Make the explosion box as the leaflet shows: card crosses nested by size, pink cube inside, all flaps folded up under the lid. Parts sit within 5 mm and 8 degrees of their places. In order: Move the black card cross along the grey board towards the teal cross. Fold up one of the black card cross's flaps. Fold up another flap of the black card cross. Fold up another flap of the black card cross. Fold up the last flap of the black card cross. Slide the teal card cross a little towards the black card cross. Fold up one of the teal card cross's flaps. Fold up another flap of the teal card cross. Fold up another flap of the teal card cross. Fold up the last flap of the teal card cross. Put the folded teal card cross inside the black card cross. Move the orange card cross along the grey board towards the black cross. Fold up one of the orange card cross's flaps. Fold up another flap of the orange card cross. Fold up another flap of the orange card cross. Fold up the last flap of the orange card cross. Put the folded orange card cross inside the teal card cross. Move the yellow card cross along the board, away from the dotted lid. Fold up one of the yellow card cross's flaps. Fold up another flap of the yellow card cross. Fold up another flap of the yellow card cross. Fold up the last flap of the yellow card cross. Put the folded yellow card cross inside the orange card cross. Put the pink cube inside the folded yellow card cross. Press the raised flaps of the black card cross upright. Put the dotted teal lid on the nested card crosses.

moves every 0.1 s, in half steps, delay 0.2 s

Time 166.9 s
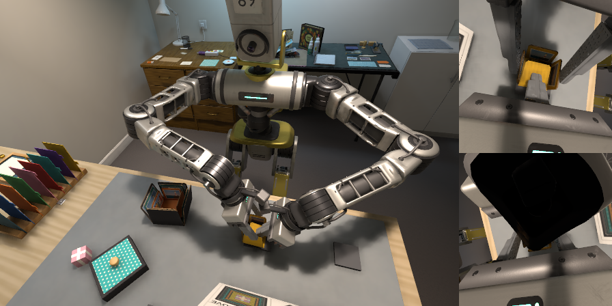C543 R509641327541591489472501404062e432585380 L510650327446583516528500596000e605600349

hold
hold
hold
R500500500500500500492
hold
hold
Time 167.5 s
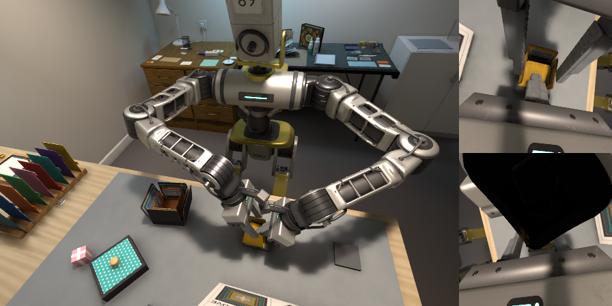C543 R509641327541591489472501404043e432585380 L510650327446583516528500596000e605600349

hold
L501498498
L510484496
R500500500500500500503 L523464492
R500500500 L537444489
L541438489502498501500
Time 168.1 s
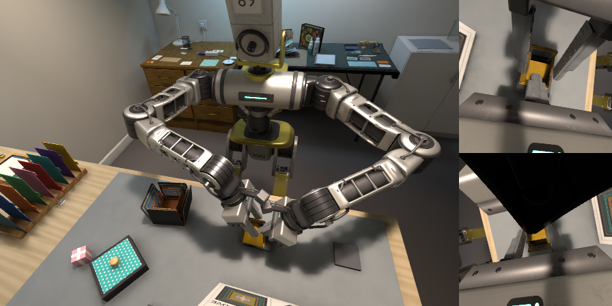C543 R509641327541591489472501404046e432585380 L512647326446583516528500596000e606598350

R500500500500500500497 L532450490501486503500
R500500500500500500494 L520470493501472503500
L513476495503464503500
L512476498503464503500
L508474501503464503500e525480517
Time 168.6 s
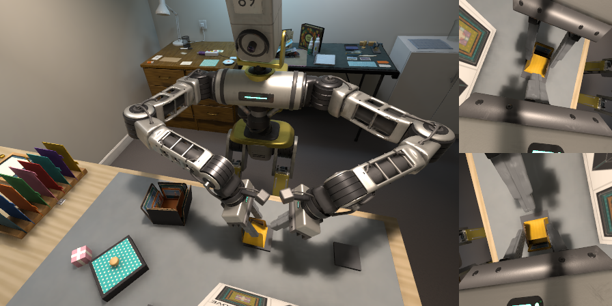C543 R509641327541591489472501404045e432585380 L520635324442581507511499599000e615594354

R500498500 L503474508503464503500
R498492499500502500500 L495478513503464503500
R496484500500506500500 L489484517504464502514
R490470502500518500500 L483488519504464502500
R482460507500530500500 L481490520503464503500
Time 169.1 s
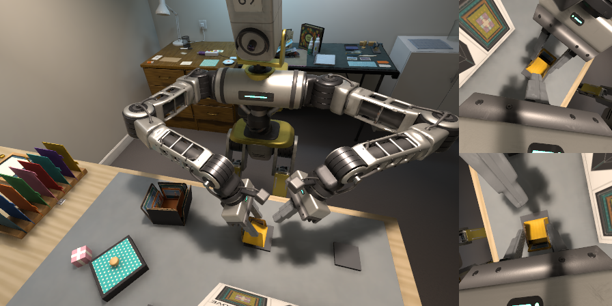C543 R509639327541591488470501405045e431584380 L520629326441580489478496597009e620590358

R471454512500536500500 L480492522503464503500
R462448514500536500500 L478492521503464503500e485484489
R449440518500536500500e466450540 L479492519505464504500e479482487
R441436521502536501500 L481492520505464504500
R433444526502536501500 L481492520503464503500
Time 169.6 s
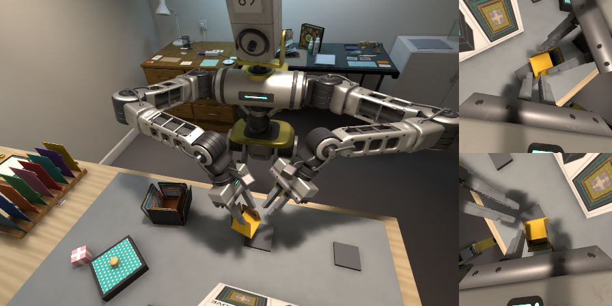C543 R498625331534590474439500421045e423574387 L514627332446579471444492583014e616586356

R425460529500536500500 L479492519503464503500
R416478530500536500500 L479492519503464503500
R411494532502536501500e449492565 L481492520503464503500
R410500534502536501500e452496567 L481492520503462503500
R410500534500536500500e456502568 L481492520503462503500
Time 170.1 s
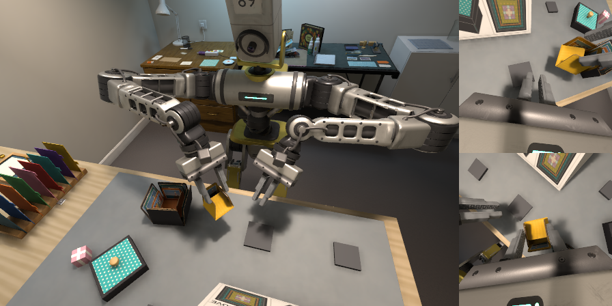C543 R479617338525591466418501443045e410567403 L509625337455578457423489562014e606583350

R410502534500536500500e461508566 L481492520503464503500
R411502532502536501500e464512565 L481492520503464503500
R419500529502536501500e471512559 L481494518503464503500
R428500526502536501500e478510552 L485496515503464503500
R441500523499536502500 L490496509503464503500
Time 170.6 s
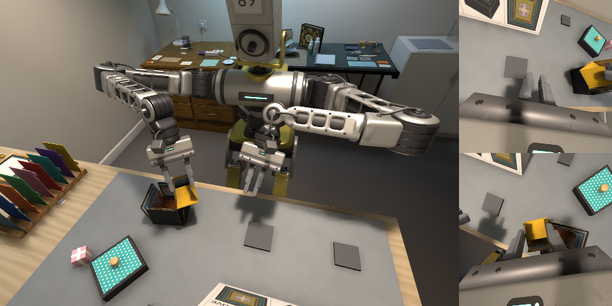C543 R455617346512591460404501474044e399570421 L504623342469578446407485532014e588578344

R451500518500536500500 L493496506503466503500
R462500514502536501500 L497498503501480503500
R472500510502534501500 L499500502
R487500505499522502500
hold
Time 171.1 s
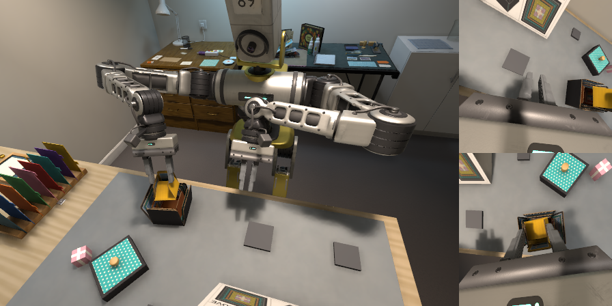C543 R443617351498591458400501507044e397571428 L502622343480578441402483510014e578577343

hold
hold
R499510497501498498500
R496522498501496498500
R496530500
R497532501
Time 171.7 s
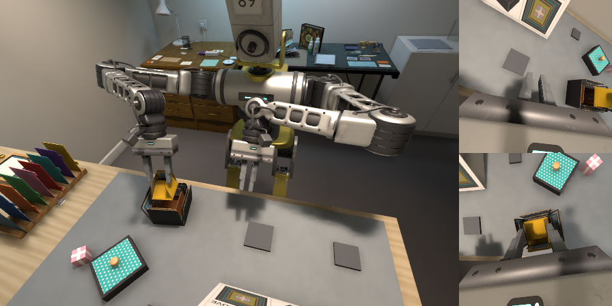C543 R442619351497591458400501509044e396572428 L502622344480578441402483511014e578577343

R498538499
R500546500e499506497
R502550501e500506496
R502552501e499514493
R502550501
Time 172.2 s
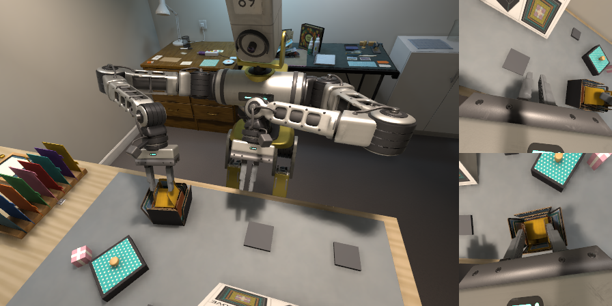C543 R442631351497591458400501508044e396575428 L502622344480578441402483511014e578577343

R502542501
R503530499
R504520500
R503510499
R502504501
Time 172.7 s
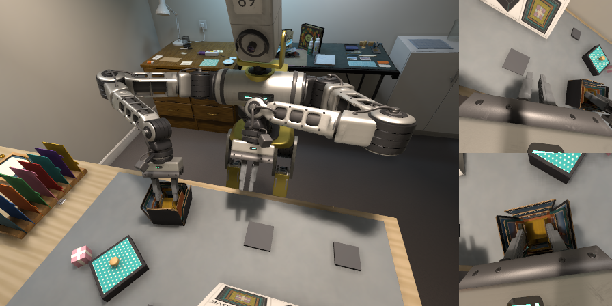C543 R442640351497591458400501508044e395578426 L502622344480578441402483511014e578577343

hold
hold
R503500499
R505500498
R507500499
R506500500
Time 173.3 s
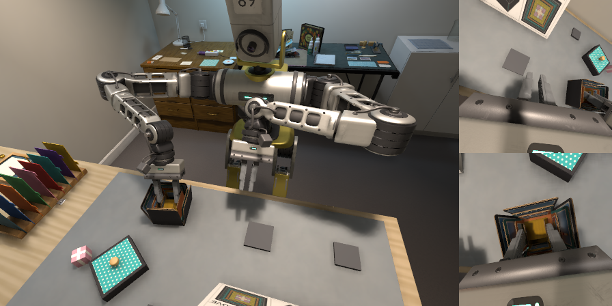C543 R443641351497591458400501508044e396578425 L502622344480578441402483511014e578577343

hold
R500500500
R496500500
R494500500
R494502500
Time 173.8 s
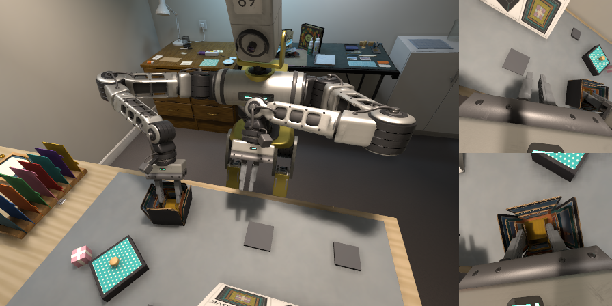C543 R444641351497591458400501508044e396578424 L502622344480578441402483511014e578577343

R496502500
hold
hold
hold
R500500500499500502510
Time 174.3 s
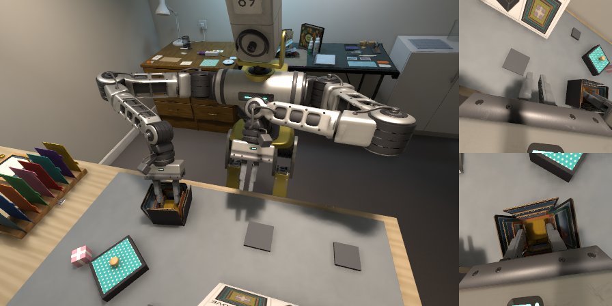C543 R443641351497591458400501508044e395579425 L502622344480578441402483511014e578577343

hold
hold
hold
hold
hold
hold
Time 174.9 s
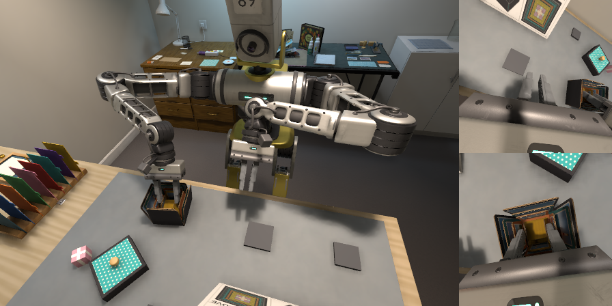C543 R443642351496591458400500508053e395579425 L502622344480578441402483511014e578577343

R500500500501500498497
hold
R500500500500500500496
R500500500500500500510
hold
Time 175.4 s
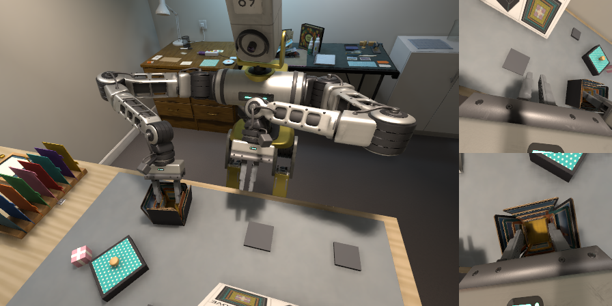C543 R443641351497591458400501508050e395579425 L502622344480578441402483511014e578577343

hold
hold
hold
hold
R500500500499500502514
hold
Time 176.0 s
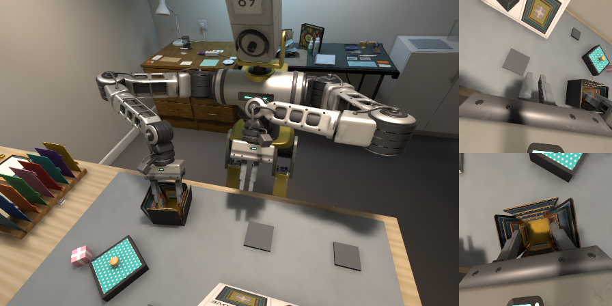C543 R443641351497591458400501508062e395579425 L502622344480578441402483511014e578577343

hold
hold
hold
hold
hold
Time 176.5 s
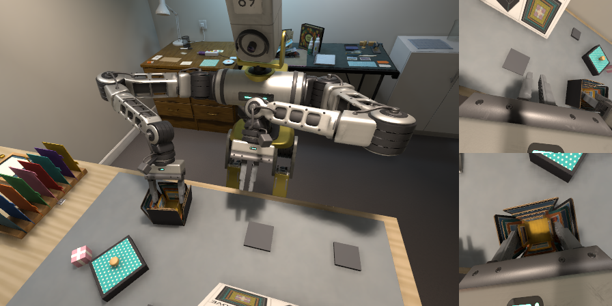C543 R443641351496591458400500508075e395579425 L502622344480578441402483511014e578577343

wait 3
R500488500
R500474500
R500458500
R496448498
R476454485498494499500
R452468469496486498483
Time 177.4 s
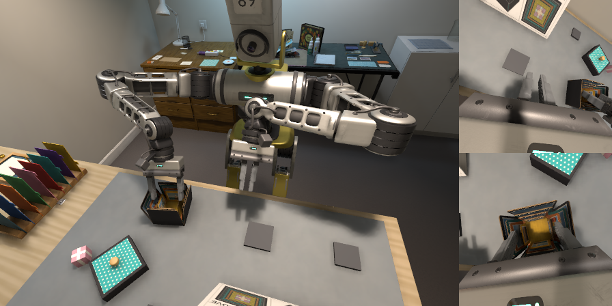C543 R443635351497591458400500508075e396576426 L502622344480578441402483511014e578577343

R432484456494482498500
R422496448492482499500e496508516
R415500445492484499500
R415500445492484499500
R414502447492484499500
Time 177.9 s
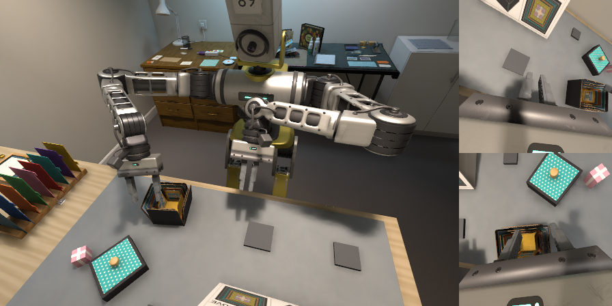C543 R427629340504589454400502495058e394578431 L502622344480578441402483511014e578577343

R415502445493482501500
R415502445493482501500
R417508445491484501500
R420522449491484501500
R425536451494484500500
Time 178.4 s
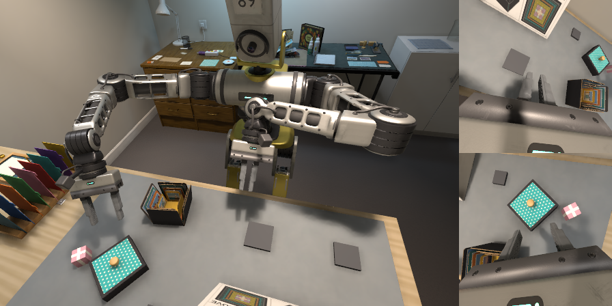C543 R405629325513585449402502479058e395582424 L502622343480578441402483511014e578577343

R435542458494482500500
R451540466491482501500
R467534480491484501500
R482526490494486500500
R493514495496490500500
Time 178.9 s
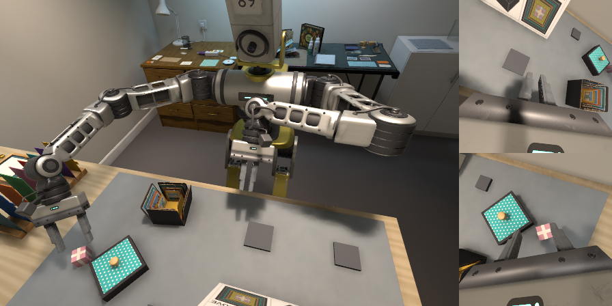C543 R388639314522581446407501464058e400591411 L502622343480578441402483511014e578577343

R499506497
hold
hold
R500512500
R500524500
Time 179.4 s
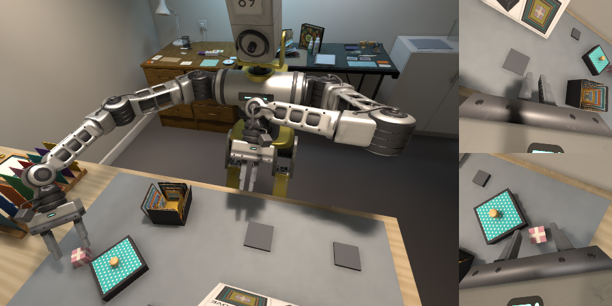C543 R386641313525580445409500458058e401593409 L502622344480578441402483511014e578577343

R502530501e500506496
R500526500
R501520498
R501516498
hold
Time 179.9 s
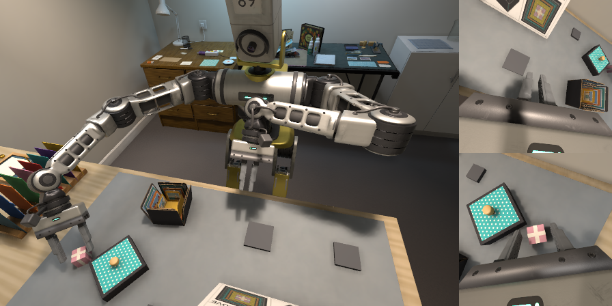C543 R386647313525580446409500459058e401595408 L502622344480578441402483511014e578577343

hold
R500500500500500500484
hold
hold
hold
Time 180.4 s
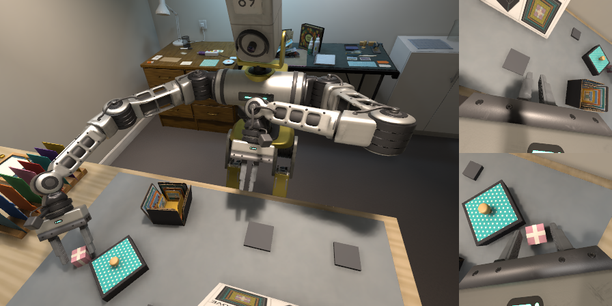C543 R386649313525580445409500459042e401595408 L502622344480578441402483511014e578577343

R500500500500500500488
hold
hold
hold
R500500500500500500490
hold
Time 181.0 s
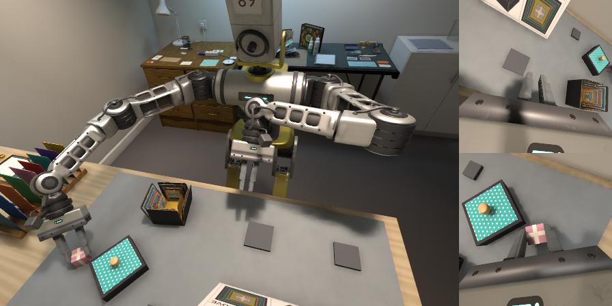C543 R386649313525580445409500459035e401595408 L502622344480578441402483511014e578577343

hold
hold
R502488501
R503474503
R507460505500506500500
R515452511500512500500
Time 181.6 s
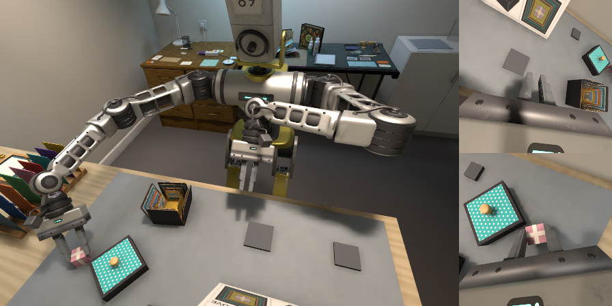C543 R387645313525580445409500459035e401594409 L502622343480578441402483511014e578577343

R529442519500516500500
R541436526500516500500
R551430532501514498500e483460556
R560432538501514498500e487460557
R570450545500516500500
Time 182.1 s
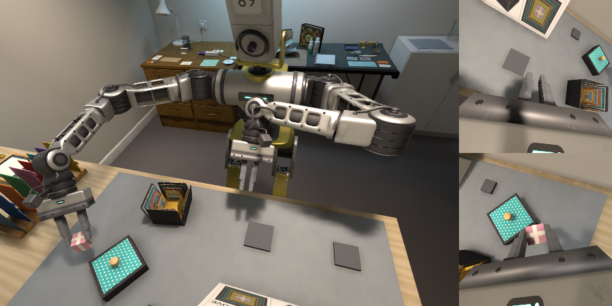C543 R395631319517580443404500471035e396585422 L502622343480578441402483511014e578577343

R580472551500516500500
R586488553501514498500
R587496556501514498500
R589502557503516499500
R590500555503516499500
